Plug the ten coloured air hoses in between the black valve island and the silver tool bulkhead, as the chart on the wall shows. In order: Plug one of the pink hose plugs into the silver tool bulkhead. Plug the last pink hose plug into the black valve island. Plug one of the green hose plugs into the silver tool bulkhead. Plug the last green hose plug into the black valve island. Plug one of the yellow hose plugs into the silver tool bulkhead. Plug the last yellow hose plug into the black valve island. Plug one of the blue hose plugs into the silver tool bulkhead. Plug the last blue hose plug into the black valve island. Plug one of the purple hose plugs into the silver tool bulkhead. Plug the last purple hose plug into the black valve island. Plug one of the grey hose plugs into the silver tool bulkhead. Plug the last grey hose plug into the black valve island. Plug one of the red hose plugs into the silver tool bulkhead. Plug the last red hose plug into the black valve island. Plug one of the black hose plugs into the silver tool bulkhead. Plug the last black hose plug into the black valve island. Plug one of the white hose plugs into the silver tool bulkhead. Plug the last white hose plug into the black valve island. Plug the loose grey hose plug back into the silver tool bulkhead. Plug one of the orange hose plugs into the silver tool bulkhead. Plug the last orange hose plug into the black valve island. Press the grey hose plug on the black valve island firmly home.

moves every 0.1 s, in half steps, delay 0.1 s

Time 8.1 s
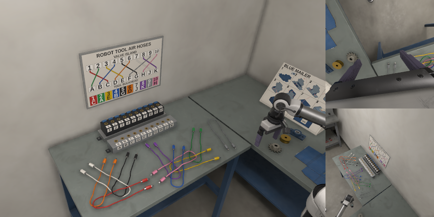C537 R634716477499600500412499453110e710674431

hold
R500496500
R500484500e500484500
R500468500e500466500
R500452500e500454500
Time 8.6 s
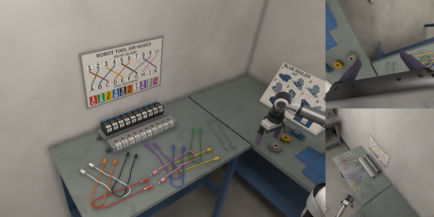C537 R634714477499600499412499453110e710673431

R500444500e498452500
R500450500e498454500
R500456500e500456500
R500458500e500456500
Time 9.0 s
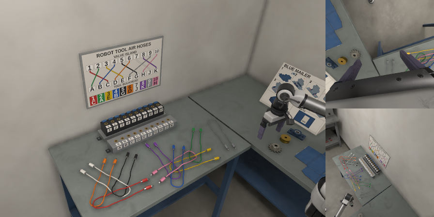C537 R634703477499600500412499453110e710663431

R500456500e500456500
R500456500e500456500
R500458500e500458500
R500468500e502462500
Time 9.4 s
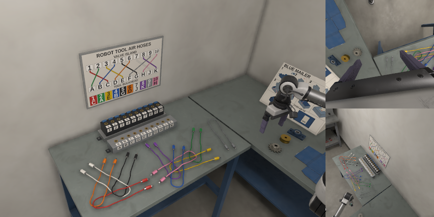C537 R634694477499600500412499453110e710654431

R500484500e502476500
hold
hold
hold
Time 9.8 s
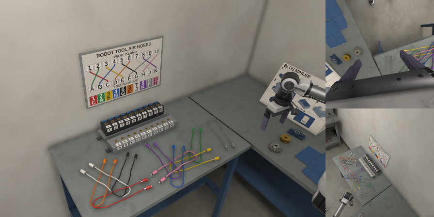C537 R634691477499600499412499453110e710648431

hold
hold
B504504500
B509510500
B516517500
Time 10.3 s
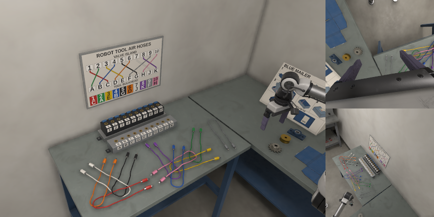C537 R633690477499600500412499453110e709648431

B521523500
B526529500
B530533500
B534537500
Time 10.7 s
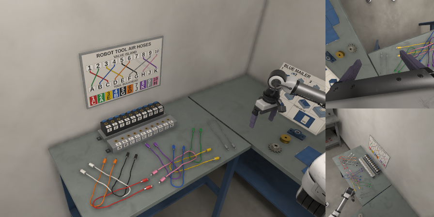C537 R621691480499600500412499453110e697648434

B537540500
B538542499
B539542499
B539542500
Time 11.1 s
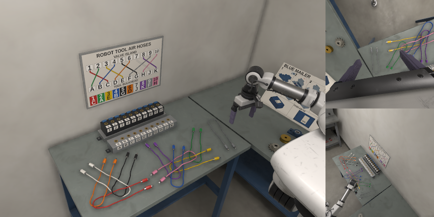C537 R597691487499600500412499453110e676648439

B538541500
B536540500
B534537500
B530533500
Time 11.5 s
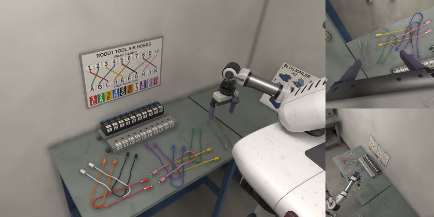C537 R574691493499600500412499453110e653648445

B526527500
B520522500
B515516500
B509510500
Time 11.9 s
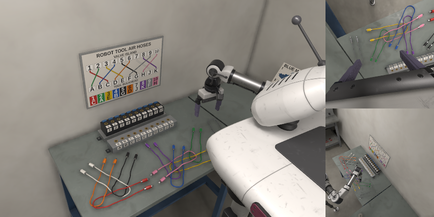C537 R560691497499600499412499453110e637648450

hold
hold
hold
hold
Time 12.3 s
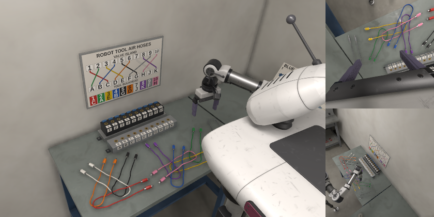C537 R558691497499600500412499453110e634648451

hold
R496504496502512500460
R491508490502524498460
R485514485502540498460
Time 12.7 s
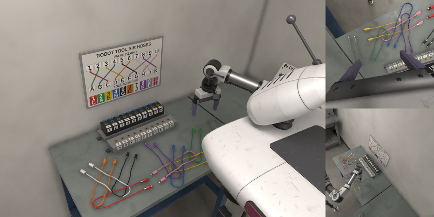C537 R557691497499600500409500458109e634648450

R481520481502552500460e502508504
R479522477504560502460e500510506
R479524477504564502460e500512508
R479524475504566500460e497510510
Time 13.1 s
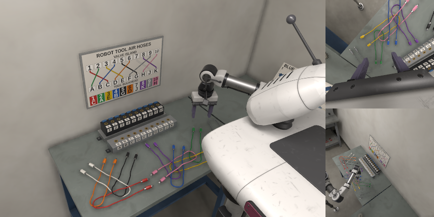C537 R553695493500600502400501495059e634648451

R477524475502566500473e493504510
R477522477502564500500e491510515
R477522477504564500500e489502513
R477524475504564500500e487508517
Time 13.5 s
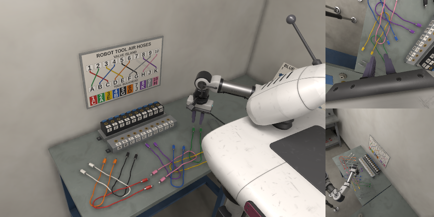C537 R549700488502600504409501541025e632649453

R477522477504566500500e485508519
R477524477502566500500e483504519
R477524477502566498500e483510523
R477522475502564498500e479508523
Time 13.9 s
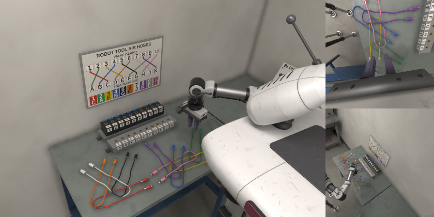C537 R544705483505600504438500579025e629650457

R477522475502564498500e477498517
R479524475502566498500e479508521
R477524475500566498500e477510523
R477524477500566498500e475496517
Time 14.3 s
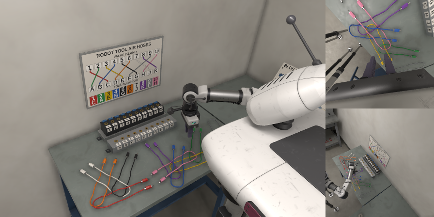C537 R539710477509600502481500598025e624651461

R477524477500566498500e475504519
R477524475500564498500e477518523
R477526477500564498500e477510519
R477528477500566498500
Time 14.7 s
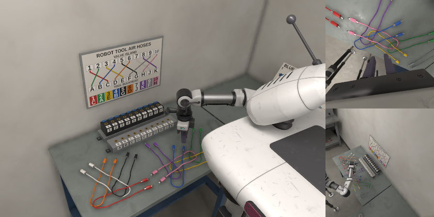C537 R534715472510599497527500596025e619653466

R479528475498566498500e479496511
R479528475498564498500e483524519
R477528477498564498500e485528519
R477530477498566498500e487512513
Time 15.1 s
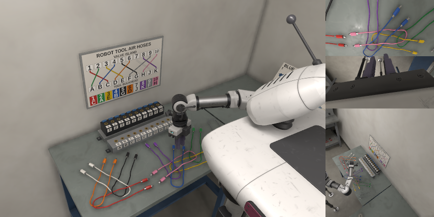C537 R530721467510599491568500573025e615654469

R477528477498566498500
R477528475498564500500
R477528475498564500500
R477528477498566500500
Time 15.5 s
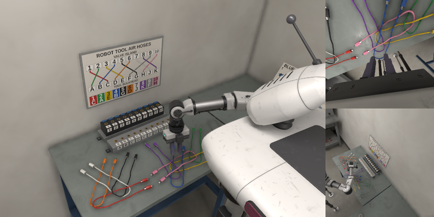C537 R525727462505599485594500534025e612655471

R477528477498566500500
R479528477496564500500
R479528477496564502500e496504502
R477528475498566502500e503532510
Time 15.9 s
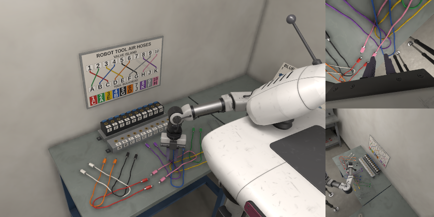C537 R520733457498598482599500487025e609653471

R477528475498566502500e501532510
R477526477498562502500e496512506
R481524479498558502500
R485520483498546502500
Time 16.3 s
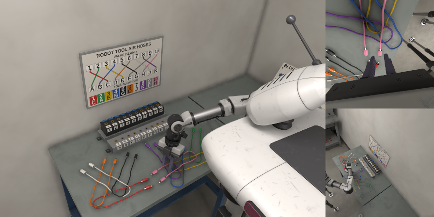C537 R515739452489598484583500444025e609658473

R489514489498534502500
R494508494498518502500
R498502498500506500500
hold
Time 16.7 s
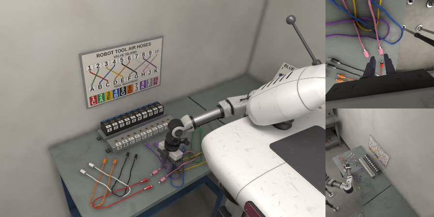C537 R513742450485598486569500428025e608657473

hold
R498512496491500511500
R496524494481500519500
R496536492474498528500
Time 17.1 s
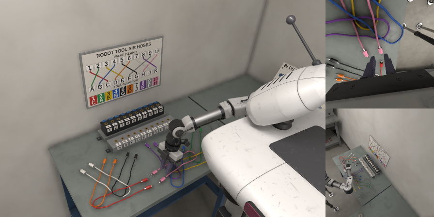C537 R513743449481596482569500428025e609658473

R495542490472498532500
R496542492477500525500
R498538496485500517500
R500530496490500509500
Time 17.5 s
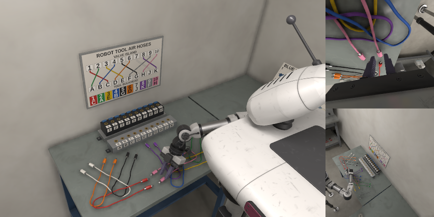C537 R512752448464586465570500428025e621677470

R500524498494500504500
R500514500
hold
hold
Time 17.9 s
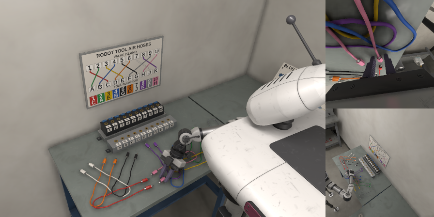C537 R512756448461584462570500429025e623683469

hold
hold
R500500500500500500476
hold
R498500500
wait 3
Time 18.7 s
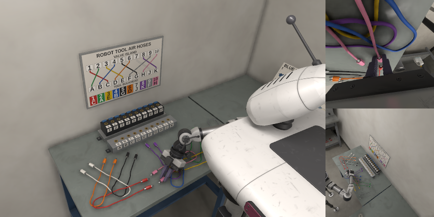C537 R512756448461584462570500429013e623683470

hold
hold
R500476500502496498500
R502448502506492494500
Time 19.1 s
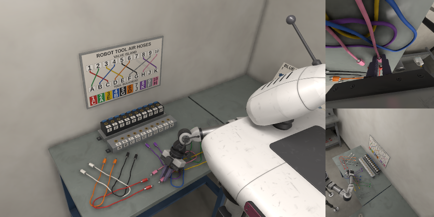C537 R512756448461584462570500429012e623683470

R504416506515482487500e475432511
R509394512523470481500e467410512
R519380523529460478500e458396504
R528378532533452476500e464392494
